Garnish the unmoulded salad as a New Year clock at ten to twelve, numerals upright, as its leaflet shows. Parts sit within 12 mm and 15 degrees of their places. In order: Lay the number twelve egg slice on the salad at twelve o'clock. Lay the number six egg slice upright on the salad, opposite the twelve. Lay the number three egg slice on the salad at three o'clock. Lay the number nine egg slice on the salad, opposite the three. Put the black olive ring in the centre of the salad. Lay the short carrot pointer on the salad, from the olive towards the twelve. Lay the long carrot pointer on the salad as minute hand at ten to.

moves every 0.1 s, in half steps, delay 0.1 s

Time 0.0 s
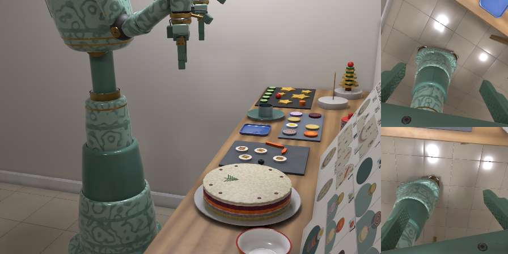C519 R493562580500600500497500400110e441534621 L510552667500600500496500400110e473514727

hold
B501499501
B504496502
R500500500 L500500500 B508492504
B512487507
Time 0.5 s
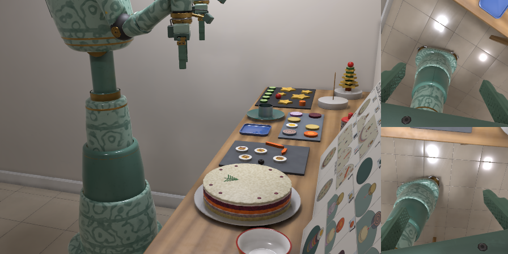C519 R494561580500600500497500400110e442534620 L511552667500600500497500400110e474514727

B516483509
B520480511
B523477512
B525474514
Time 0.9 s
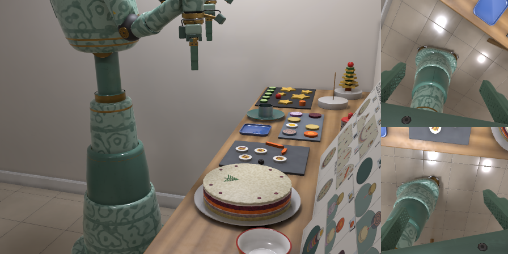C519 R504562574500600500500500400110e449534614 L518552662500600500500500400110e479514722

B527472515
B529471516
B531470516
B531469516
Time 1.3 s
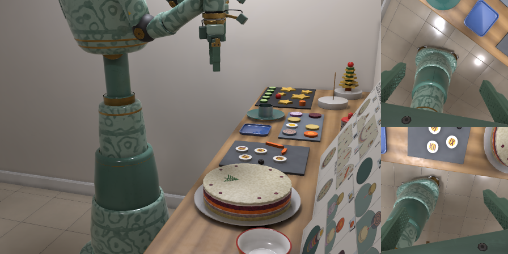C519 R518562567500600500504500400110e463534604 L528552656500600500503500400110e488514713

B530469516
B529470516
B528472515
B526474514
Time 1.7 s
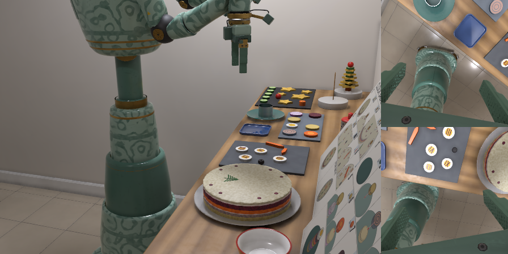C519 R536562559500600500509500400110e479534594 L542552648500600500508500400110e498514704

B523476513
B520479511
B517483509
B513487507
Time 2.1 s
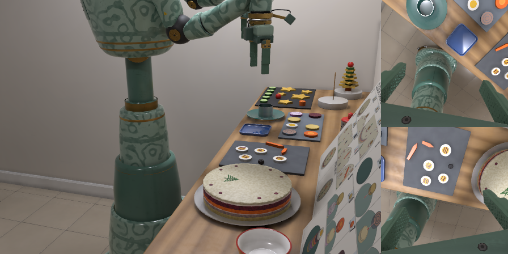C519 R551562553500600500513500401110e491534586 L554552642500600500512500401110e507514697

B509491505
hold
hold
hold
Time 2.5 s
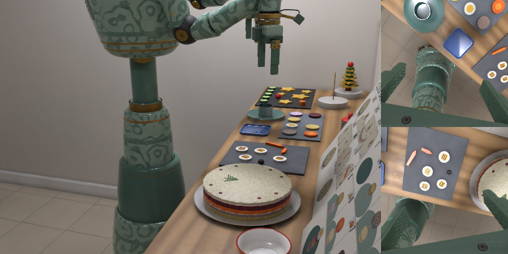C519 R555562552500600500514500401110e497534583 L557552641500600500513500401110e510514694

hold
hold
hold
hold
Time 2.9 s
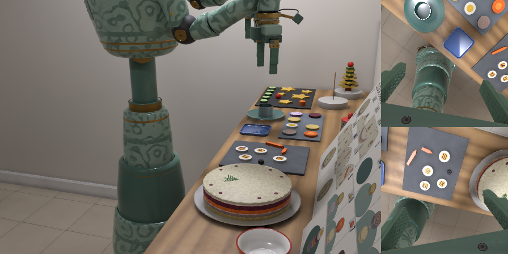C519 R555562552500600500514500401110e496534583 L557552641500600500513500401110e510514694

hold
hold
R500504500 L500504500e505498506
R500514500e500514500 L500514500e516496519
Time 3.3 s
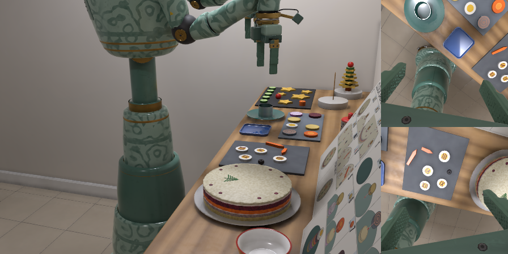C519 R555562552500600500514500401110e496534583 L557552641500600500513500401110e510514694

R500528500e501528502 L500528500e522500527
R498540501e499540498 L500540500e521508525
R498552501e493548490 L500550500e519516522
R500552500e494548492 L500550500e515520517
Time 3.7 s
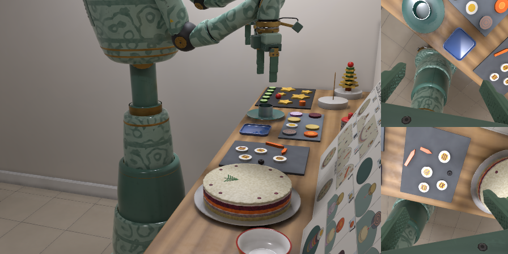C519 R555569552500600500514500401110e496539583 L557559641500600500514500401110e514514698

R499548498e497546495 L500546500e513524514
R500542500e500544500 L500542500e512524512
R500540500e502542504 L498540501e511526510
R500538500e503540505 L498538501e511524510
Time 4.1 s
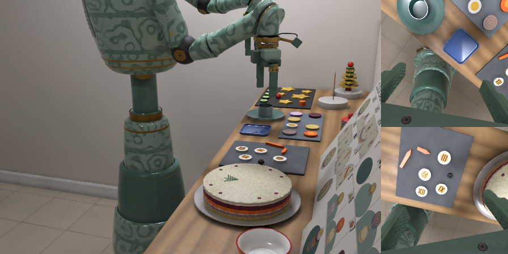C519 R555579552500600500514500401110e495549582 L557569641500600500513500401110e517519701

R498540501e501542502 L498540501e511524508
R498540501e500542500 L500540500e511524508
R499540498e501542502 L499540498e512522507
R500540500e504542503 L500538500e515518508
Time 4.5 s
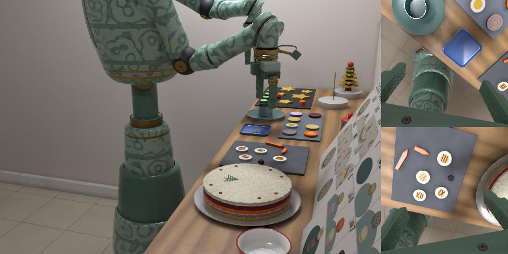C519 R555587552500600500514500401110e495558582 L557577641500600500513500401110e519524703

R500534500e509540509 L500532500e516514510
R500520500e511530513 L500520500e516504510
Le511492508
hold
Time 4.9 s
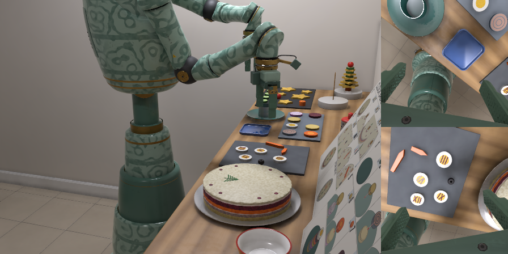C519 R555594552500600500514500401110e497566584 L557584641500600500513500401110e522527705

hold
hold
hold
R493510512500498500460
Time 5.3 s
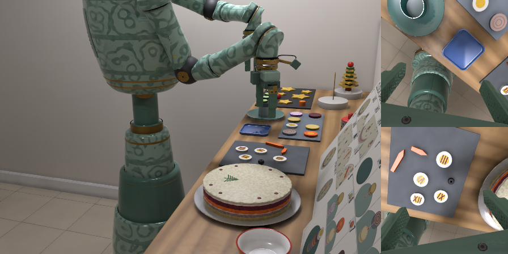C519 R555594552500600500514500401110e497566584 L557584641500600500513500401110e523526705

R483524524500494500460e462516485 L498500501
R473538535500492500460e440522473
R466552545500490500485
R463566556500488500500
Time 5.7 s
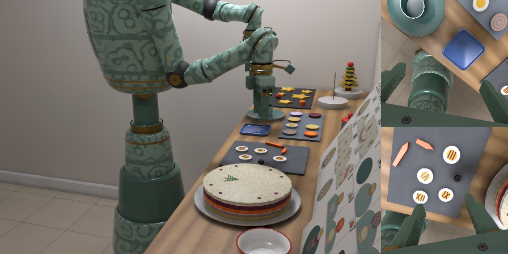C519 R552598556500600500517500402059e490569581 L557584641500600500513500401110e523526705

R460576559500488500500
R461582557502488499500
R464584550502488499500
R474574537502490499500
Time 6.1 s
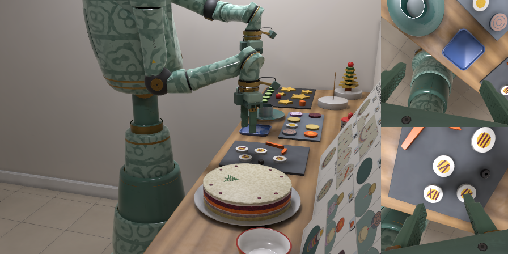C519 R543616570500600499527500404056e474572573 L557584641500600500513500401110e523526705

R484556526502492499500
R491532513
hold
hold
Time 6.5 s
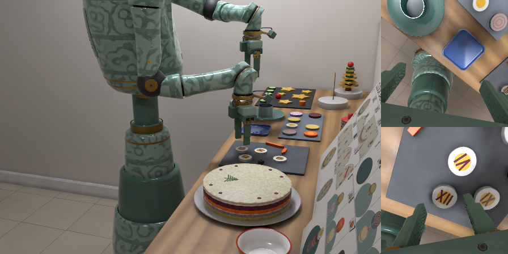C519 R540626574500600500531500405056e468572568 L557584641500600500513500401110e523526705

hold
hold
R500516500500500500497
R500532500
R500536500500500500497
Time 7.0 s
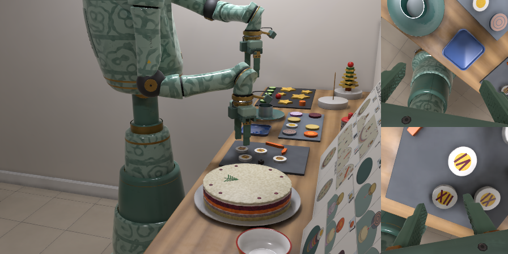C519 R540626574500600500531500405055e468572568 L557584641500600500513500401110e523526705

R498528501
R497518499499500498497
R497508499
R500502500500500500497
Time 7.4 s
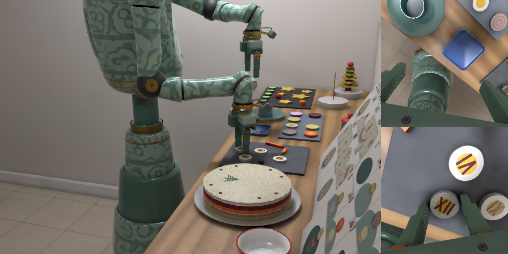C519 R540633574499600500531500405047e468572566 L557584641500600500513500401110e523526705

hold
hold
R498500501500500500497
hold
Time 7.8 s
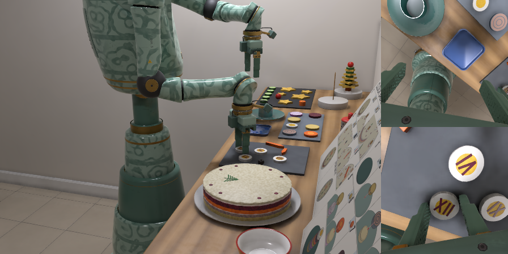C519 R540634574500600500531500405044e469572565 L557584641500600500513500401110e523526705

R500500500500500500497
hold
hold
hold
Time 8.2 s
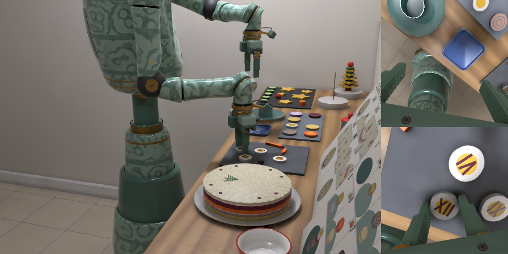C519 R540634574500600500531500405041e469572565 L557584641500600500513500401110e523526705

R498482501500500500497
R499464498
R502446486
R505434469500498500500e504500500
